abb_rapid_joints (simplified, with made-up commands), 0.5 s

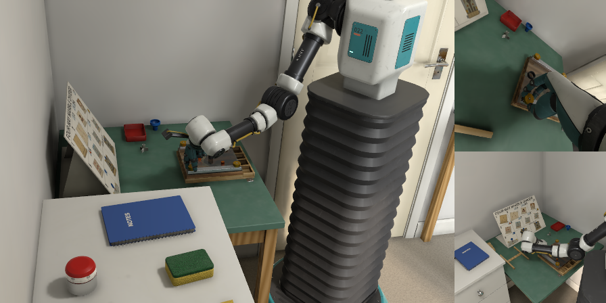R joints 27 2 57 -28 -107 125, 434 -348 60, 0 0 -100, -64 -77 0, 7, tips 5 37 122, 30 55 124, 2 62 125, -10 43 56, -22 41 51. Torso joints 452. Base. Camera 1473 763 978, -64 -59 -49, -70 71 6
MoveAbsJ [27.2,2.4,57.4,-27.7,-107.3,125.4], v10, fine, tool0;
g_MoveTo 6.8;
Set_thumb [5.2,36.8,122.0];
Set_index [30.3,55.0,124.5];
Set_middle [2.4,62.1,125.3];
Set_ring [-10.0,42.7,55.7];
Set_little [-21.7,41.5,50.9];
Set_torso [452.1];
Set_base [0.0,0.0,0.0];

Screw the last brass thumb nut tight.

MoveAbsJ [28.9,3.4,55.3,-24.3,-109.4,130.5], v30, fine, tool0;
g_MoveTo 0.0;
Set_thumb [23.4,76.2,99.5];
Set_index [19.5,37.5,116.3];
Set_middle [4.7,37.5,112.5];
Set_ring [-10.5,42.3,56.2];
Set_little [-21.1,41.0,51.3];
Set_base [0.0,0.1,0.0];
